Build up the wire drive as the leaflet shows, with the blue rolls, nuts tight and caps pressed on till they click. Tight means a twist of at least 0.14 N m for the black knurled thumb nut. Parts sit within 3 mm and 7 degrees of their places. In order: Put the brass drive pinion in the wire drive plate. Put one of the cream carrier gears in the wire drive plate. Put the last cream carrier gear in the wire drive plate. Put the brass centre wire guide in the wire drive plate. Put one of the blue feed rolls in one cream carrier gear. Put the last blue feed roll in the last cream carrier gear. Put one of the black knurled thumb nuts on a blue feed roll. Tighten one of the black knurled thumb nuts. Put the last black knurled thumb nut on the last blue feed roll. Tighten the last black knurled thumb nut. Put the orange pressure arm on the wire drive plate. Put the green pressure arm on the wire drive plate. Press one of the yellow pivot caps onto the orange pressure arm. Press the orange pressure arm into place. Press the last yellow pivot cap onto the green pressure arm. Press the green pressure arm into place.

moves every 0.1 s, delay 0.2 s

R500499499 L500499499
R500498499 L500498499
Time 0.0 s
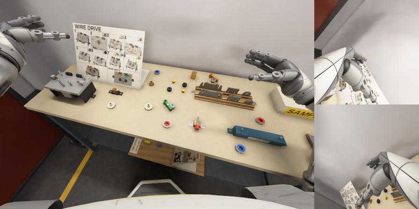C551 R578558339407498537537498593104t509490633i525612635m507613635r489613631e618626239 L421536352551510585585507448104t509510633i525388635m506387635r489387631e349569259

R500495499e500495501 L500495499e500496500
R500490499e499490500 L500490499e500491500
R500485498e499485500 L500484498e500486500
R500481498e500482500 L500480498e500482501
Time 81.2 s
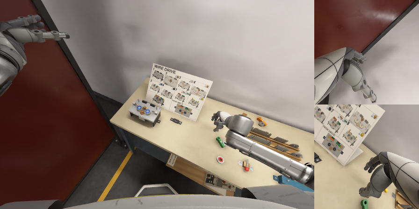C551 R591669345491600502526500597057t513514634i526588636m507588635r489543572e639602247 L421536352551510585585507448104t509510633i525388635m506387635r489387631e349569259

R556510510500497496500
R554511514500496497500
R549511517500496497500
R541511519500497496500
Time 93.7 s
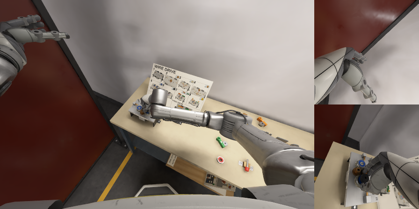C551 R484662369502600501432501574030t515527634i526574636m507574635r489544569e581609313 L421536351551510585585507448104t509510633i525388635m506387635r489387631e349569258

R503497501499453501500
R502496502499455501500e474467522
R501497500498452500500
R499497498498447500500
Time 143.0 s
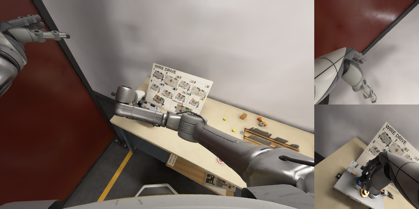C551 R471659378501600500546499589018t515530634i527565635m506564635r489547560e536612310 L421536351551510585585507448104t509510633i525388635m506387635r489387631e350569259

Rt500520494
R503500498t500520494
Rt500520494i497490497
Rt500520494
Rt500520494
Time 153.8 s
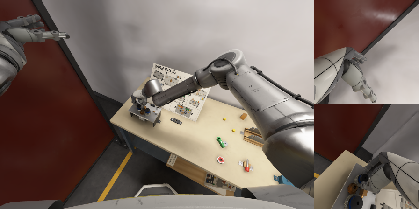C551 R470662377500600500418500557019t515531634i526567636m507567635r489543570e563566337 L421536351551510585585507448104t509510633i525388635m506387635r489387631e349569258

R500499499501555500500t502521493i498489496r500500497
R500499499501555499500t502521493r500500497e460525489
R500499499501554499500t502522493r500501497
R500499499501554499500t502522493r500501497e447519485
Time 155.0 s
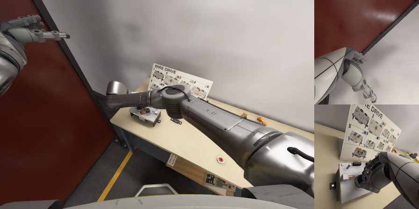C551 R471662377500600500593500536018t516533634i526567635m506566635r489546561e518585321 L421536351551510585585507448104t509510633i525388635m506387635r489387631e350569259

Rt501516495i499492497m500492497
R501498499t500505499i500497499m500497499e496494500
R501497499t500499500i500501500m500501500e496492502
R501496500e496491501
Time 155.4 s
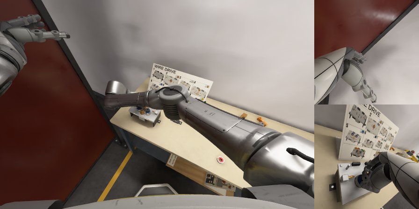C551 R470662377500600500594500534018t516532634i526567635m506566635r488547560e516585321 L421536351551510585585507448104t509510633i525388635m506387635r489387631e349569259

R501496500500496500500i499501500m500501500e501493502
R501496500500477500500t500499500e523492514
R502497499500456500500t500497500i500503500m500502499e547493523
R503498499500444501500t499496500i500504500m500503499
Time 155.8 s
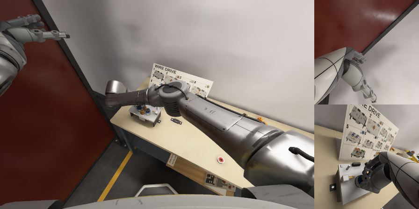C551 R470662377500600500593500536022t515531634i526569636m506569636r488547560e517582322 L421536351551510585585507448104t509510633i525388635m506387635r489387631e350569258

R503499498499441501500m500503499e555484522
R502500498499441500500t500499500m500503500r500498504
R501499498500441500500r500499505e547479514
R501499498500441501500t500501500m501500500r501499506e544478511
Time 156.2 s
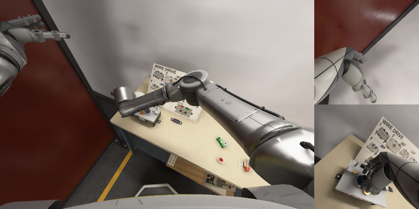C551 R470661377501600500547499588029t515527634i525573636m506572635r488547560e538577332 L421536351551510585585507448104t509510633i525388635m506387635r489387631e349569258

R501498499499442501500r501499506
R502499499498442501500e529479506
R502499500499445502500r500499504
R502497501499464502500r500499502
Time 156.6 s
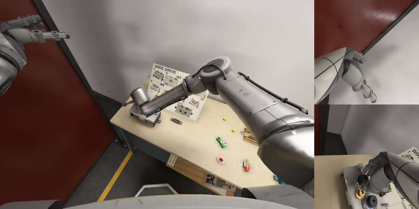C551 R470662376502600501467500594029t515528634i525573636m507573635r489545567e555568337 L421536351551510585585507448104t509510633i525388635m506387635r489387631e349569258

R502497500499485502500
hold
R501499499500500501500
hold
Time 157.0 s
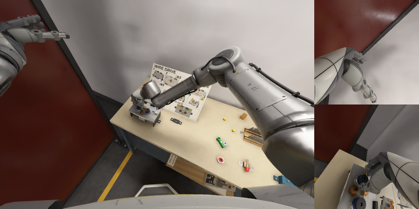C551 R470661376501600500424501565029t515528634i525573636m507573635r489544571e560561338 L421536351551510585585507448104t509510633i525388635m506387635r489387631e349569258

hold
R501502499t500502500i500498500m500499500
R501504499t501505500i500494500m500495500
Rt501505500
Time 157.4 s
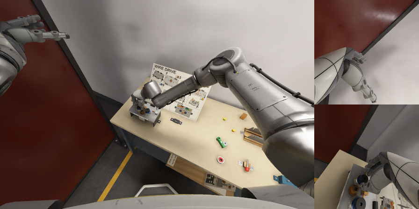C551 R470661377500600500424500565029t515528634i525573636m507573635r489543571e561562338 L421536351551510585585507448104t509510633i525388635m506387635r489387631e349569258

Rt500502500i500494500m500495500
Rt500499500i500499500m500495500
R501499499500504500500t500502500i500498500m500499500
R501500499500523500500t501510497i499495498m500497498r500500499e495510498
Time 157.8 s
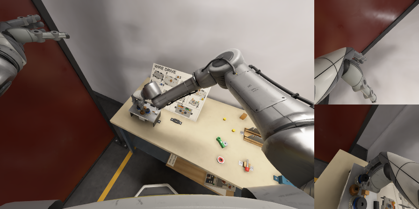C551 R470663377500600500424500565021t515531635i526568636m507569635r489543571e560563338 L421536351551510585585507448104t509510633i525388635m506387635r489387631e349569258

R501500499500544500500t502518495i499491497m499495497r500500497
R501499499501556500500t502518495m499494497e477524494
R501499499501559500500t502519494i499491497r500500497
R500499499501559499500t502520494i498490497m500493498r500500497e456523490
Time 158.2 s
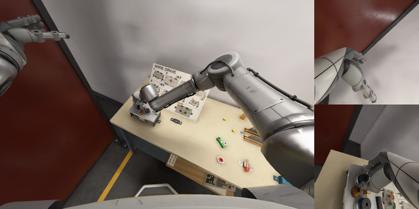C551 R470663377500600499447500585019t515531634i526567635m507567635r489543570e559567337 L421536351551510585585507448104t509510633i525388635m506387635r489387631e349569258

R500499499500559499500t502522493m500493497r500500497
R500498499501559499500t502521493r500500497e445521483
R500498500501559499500t502522493r500501497
R500499500500559499500t502522493r500501497e434510475
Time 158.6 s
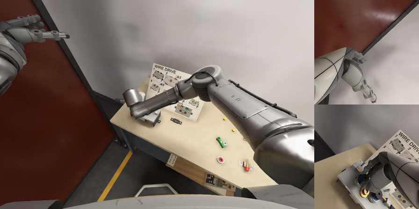C551 R470663377499600499527501596018t515532634i526566635m506566635r489544566e545577333 L421536351551510585585507448104t509510633i525388635m506387635r489387631e349569258

R501499499500555499500t502521493e431501473
R500498499501536498500t502522493m500494498r500501498
R501498499501514499500t502522493
Rt502520493i498489496m500492497r499501499
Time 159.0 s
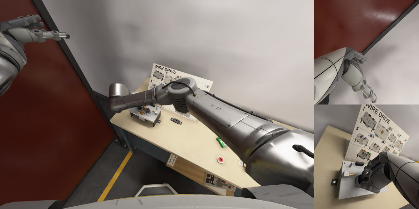C551 R470663377499600499589501546018t515532634i526566635m506566634r489545562e521581325 L421536351551510585585507448104t509510633i525388635m506387635r489387631e350569259

Rt501520494r499501499
Rt501515496i498491498m500494498
R501498499t500506499i500498500m500498500r501500500
R501497499t500501500i500501500m500501500
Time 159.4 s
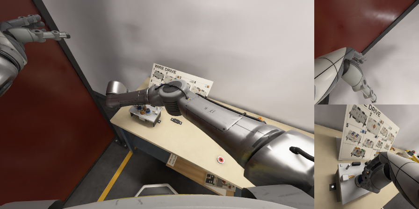C551 R470663377500600500594500535018t516532634i526566635m507567635r489546561e517581322 L421536351551510585585507448104t509510633i525388635m506387635r489387631e350569259

R501496500500500500500t500500499i500501500m500501500
R501496500500496500500i500501500m500501500
R501497500500477500500t500500499i500501500m500501500e521491514
R501498499500456500500t500498500i500503499m500503499
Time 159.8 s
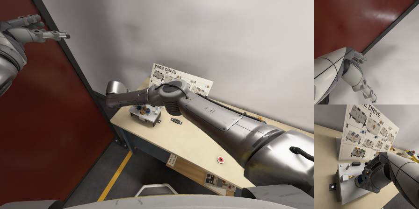C551 R471662377500600500594500535021t515530634i526568636m507568635r490546561e517581322 L421536351551510585585507448104t509510633i525388635m506387635r489387631e350569259

R503498498500444500500t499496500i500504499m500504499e552481526
R503499498499442500500i500503500
R502499498499441501500m500501500e549478518
R501500498499441501500t500501500i500501500r500499502e546478514
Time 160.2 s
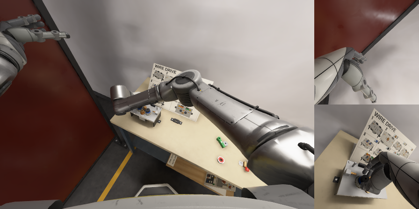C551 R470662377501600501565499576026t515528634i526571635m507572635r490546561e532576330 L421536351551510585585507448104t509510633i525388635m506387635r489387631e350569258

R501499498499441501500i500502500r500498505e543478511
R501499498499441501500i500501500m500500501r500498507
R502499498499441501500r500499506e531482505
R502499499499445502500r500500505
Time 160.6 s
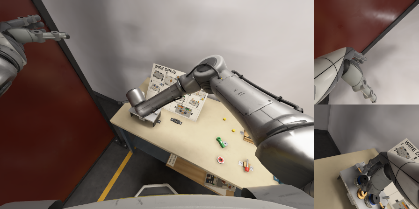C551 R470662377501600500487500599029t515527634i526573635m507573635r490545563e550566337 L421536351551510585585507448104t509510633i525388635m506387635r489387631e349569258

R502498499499464502500
Rr500500502
hold
hold
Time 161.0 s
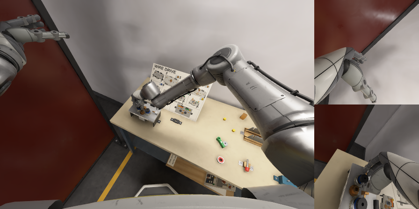C551 R470662377501600501425500566029t515528634i526573636m507573636r490544570e558560338 L421536351551510585585507448104t509510633i525388635m506387635r489387631e349569258

R501501499i500498500m500498500r500500501
R501503499t501504501i500494500m500494500
hold
R501500499i500494500m500494500
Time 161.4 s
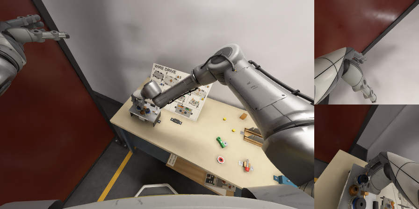C551 R470662377500600500424500565028t515528634i526573636m507573636r490544571e559560338 L421536351551510585585507448104t509510633i525388635m506387635r489387631e349569258

Rt500500499i500494500m500499500
R501499499500503500500t500503499i499498499m500498499
R501500499500523500500t501511497i499496498m500495497r500500498e496508498
R501499498500544500500t502519495i498493497m500492496r500500497e487516497
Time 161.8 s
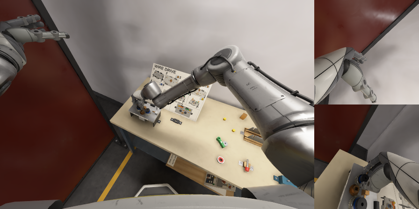C551 R470663377500600500424500565021t515530635i526567636m507568636r490544571e559561338 L421536351551510585585507448104t509510633i525388635m506387635r489387631e349569258

R501499498501556500500t502519495m500493497e477520495
R501499498501559500500t502519494i498492497m500492497r500500497e466522493
R500499499501559499500t502521494i498490497m499491497r500500497e458521490
R500499499500559499500t502522493m499490496r500500497
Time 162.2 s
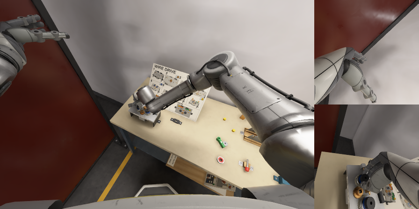C551 R470663377499600499466500594019t515532634i526567635m507567635r490544569e555566337 L421536351551510585585507448104t509510633i525388635m506387635r489387631e349569258

R500499499500559499500t502521493r500500497e447523483
R501499499501559499500t502522493m500491496r500500497
R500498499501559498500t502522493r500501497
R500499499500555498500t502522493r499501497e434514467
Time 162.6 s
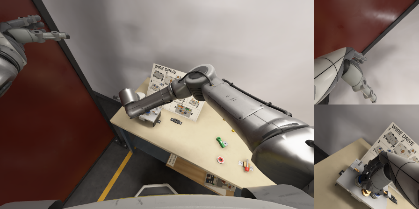C551 R470663377498600499546501589018t515532634i525566635m506566635r490544565e538575333 L421536351551510585585507448104t509510633i525388635m506387635r489387631e349569258

R501499498500536499500t502522493
Rt501521493r500501498
Rt501520493r500502499
Rt501520494
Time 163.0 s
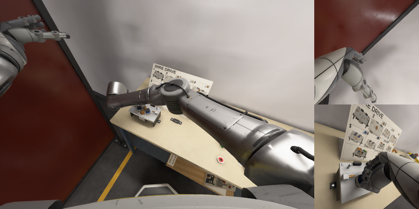C551 R471663377500600499593501537018t516533634i526567635m506567635r489545561e518581323 L421536351551510585585507448104t509510633i525388635m506387635r489387631e350569259

Rt501516495i499492497m500493497
R501498499t500505499i500497499m500497499r500499500
R501497499t500499500i500501500m500501500
R501496499
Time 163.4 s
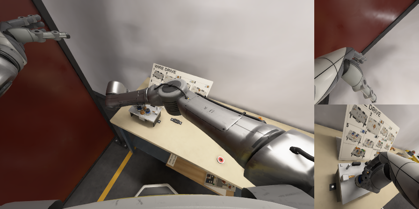C551 R470663377500600500594500535018t516532634i526567635m506567635r489547560e516581322 L421536351551510585585507448104t509510633i525388635m506387635r489387631e350569259

R501496499500497500500i499501500m500501500
R501497500500477500500t500499500e521491514
R501498499500456500500t500497500i500503500m500502500
R503498498500444500500t499496500i500504500m500503499
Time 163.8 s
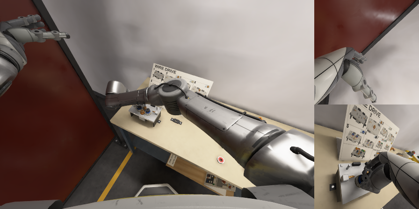C551 R470662377500600500593500536022t515531634i526569636m506569636r489545560e517580323 L421536351551510585585507448104t509510633i525388635m506387635r489387631e350569258

R503499498500441501500i500503500m500503499e550478523
R502499498499441501500t500499500i500502500r500499503
R501499498499441501500t500501500r500499506e545478514
R501499498499441501500r500498508
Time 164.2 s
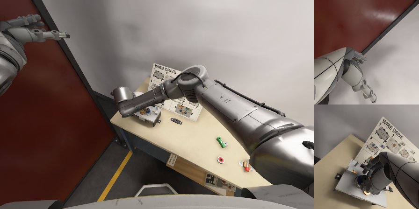C551 R470662377501600501548499588029t515527634i525572636m506572635r489545560e536573333 L421536351551510585585507448104t509510633i525388635m506387635r489387631e350569258

R501499498499441501500r500499506e539482507
R502499498499441501500r500500504e528482506
R502499499499445502500r500500503
R502498500499465502500
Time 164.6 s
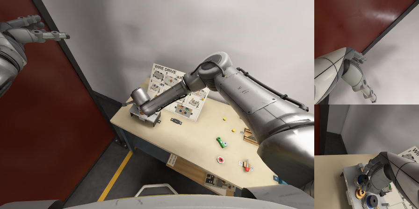C551 R470662377502600500477500597029t515528634i526573636m506573635r489543567e553564337 L421536351551510585585507448104t509510633i525388635m506387635r489387631e349569258

R502498500499486502500
hold
hold
R501500499t500502500i500497500m500499501
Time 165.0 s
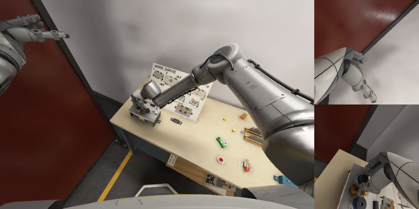C551 R470662376501600500424500565029t515528634i526573636m506573635r489543571e558559338 L421535351551510585585507448104t509510633i525388635m506387635r489387631e349569258

R502502499500500500500t501505500i500494500m500496500
R502502499m500495500
Rt501505500i500494500m500495500
Rt500499500i500499499m500495500
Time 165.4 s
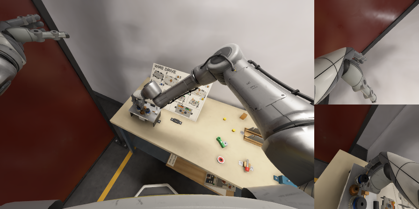C551 R470662377500600500424500565025t515530634i526570636m506572635r489543571e558560338 L421535351551510585585507448104t509510633i525388635m506387635r489387631e349569258

R501500499500504500500t500501500i500497499m501500500
R501500499500523500500t501509497i499494498m500497498r500500499e496509498
R501500499500544500500t502518495i498491498m500494497r500500497e487516497
R501499499501556500500t502521493i498490497m499492496e477520495
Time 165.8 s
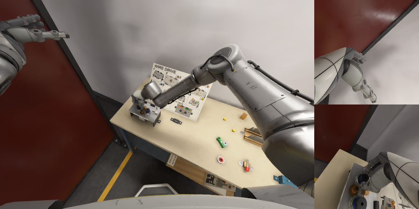C551 R470662377500600500425500566021t515530635i526568636m507568636r489543571e558560338 L421535351551510585585507448104t509510633i525388635m506387635r489387631e349569258

R500499499501559500500t502522493i498489497m500492497r500500497e466520493
R500499499501559499500t502521493r500500497
R500499499501559499500t502521493r500500497e452523487
R500499499500559499500t502521493r500500497
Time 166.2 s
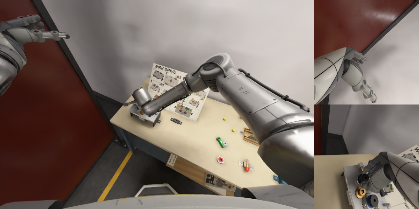C551 R470663377499600499475500597018t516532634i526567636m506567635r489543569e551567337 L421536351551510585585507448104t509510633i525388635m506387635r489387631e349569258

R500499500500559499500t502522493r500501497e443522479
R500499500500558499500t502522493r500501497
R500498500501555498500t502521493r500501497
R501499499500537499500t502522493r500501498
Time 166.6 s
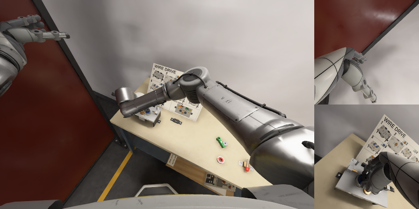C551 R470663377499600499563501577018t515532634i526566636m507566635r489544564e533576331 L421536351551510585585507448104t509510633i525388635m506387635r489387631e349569259

Rt502522493r500501498
Rt502521493r500502499
Rt502521493
Rt502517495i498492497m499494497
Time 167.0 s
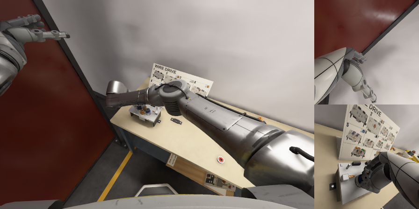C551 R471663377500600499594501535018t516533634i526567636m507567635r489545561e518581323 L421536352551510585585507448104t509510633i525388635m506387635r489387631e350569259

R501498499t501507498i499497499m500498499r500499500
R501497499t500499500i500501500m500501500
R501496499
R502496500500498500500t500499500m500501500
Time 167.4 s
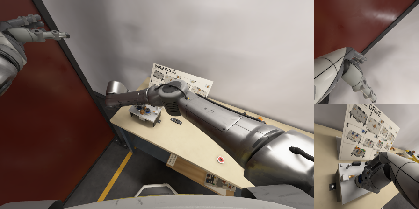C551 R470663377500600500594500535019t516532634i526568636m506567635r489546561e517581322 L421535351551510585585507448104t509510633i525388635m506387635r489387631e350569259

R501496500501480500500i500501500e518492512
R501497500501458500500t500498500i500502500m500502500e540485523
R503498498500444500500t499497500i500504500m500504500
R503500497499441500500e550478523
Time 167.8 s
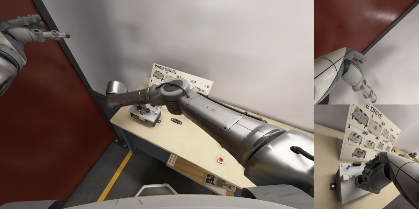C551 R470662377500600500590500544023t515530634i526568636m507570635r489546560e521580324 L421536351551510585585507448104t509510633i525388635m506387635r489387631e350569258

R502500498499441500500t500498500m500502500
R501499498499441501500t500500499i500502500r500499504e545479515
R501499498499441501500t500501500r500498507
R502499498499441501500r500498507e538481508
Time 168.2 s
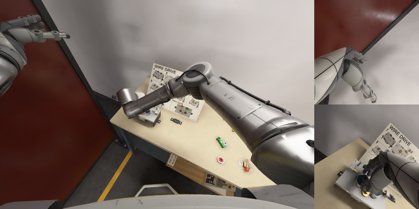C551 R470662377501600500530499595029t515527634i526572636m507573635r489546560e540571334 L421536351551510585585507448104t509510633i525388635m506387635r489387631e349569258

R502499499499442502500r500499506
R502498499499444502500r500500504e519482504
R502498499499461502500
hold
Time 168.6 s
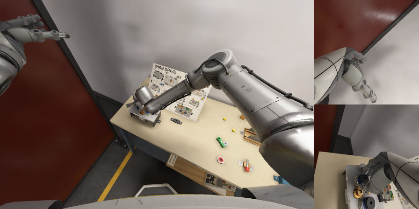C551 R470662377502600500450500587029t515528634i526574636m507573635r489543568e556563338 L421536351551510585585507448104t509510633i525388635m506387635r489387631e349569258

Rr500500501
R501499499500500501500
hold
hold
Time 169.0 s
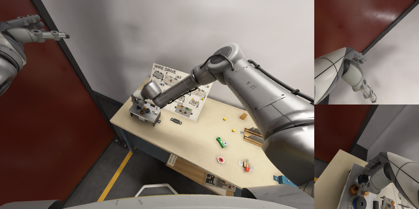C551 R470662376500600500424500565029t515528634i526574636m507573635r489543571e558559338 L421536351551510585585507448104t509510633i525388635m506387635r489387631e349569258

R502501500500500500500t500501500i500497499m500499500
R501502500t501504500i500493499m500495500
R501502499t501505500i500494500
Ri500496500m500495500
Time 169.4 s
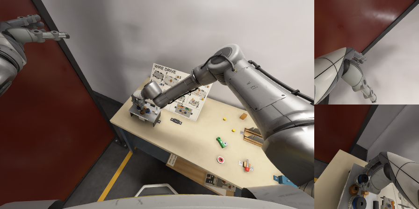C551 R470662377500600500424500565028t515528634i526573636m507573635r489543571e559560338 L421536351551510585585507448104t509510633i525388635m506387635r489387631e349569258

Rt500499500i499501500m500495500
R501499499500504500500m500495500
R501500499500523500500t501508498i499495499m500497499r500500499
R501500498500544500500t501515496i499491498m500495497r500500497e488518497
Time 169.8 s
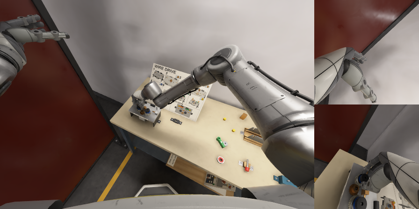C551 R470663377500600500424500565021t515531634i526569636m507568636r489543571e559560338 L421536351551510585585507448104t509510633i525388635m506387635r489387631e349569258

R500499497500556500500t502522494i499488497m500492496
R499499498501559500500t502521494r500500497e465521493
R499499498501559499500t502521494r500500497
R499498499501559499500t502521493r500500497e450522487
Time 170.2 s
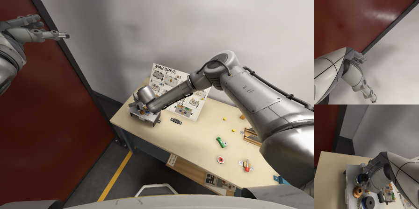C551 R470663377499600499466501594018t515532634i526568635m507565635r489543569e555566337 L421535351551510585585507448104t509510633i525388635m506387635r489387631e349569258

R499499499500559499500t502521493m499494497r500500497
R499499500501559499500t502521493r500501497e443523478
R499498501501559499500t502522493r500501497
R499499500500556499500t502522494m500495498r500501497e434514468
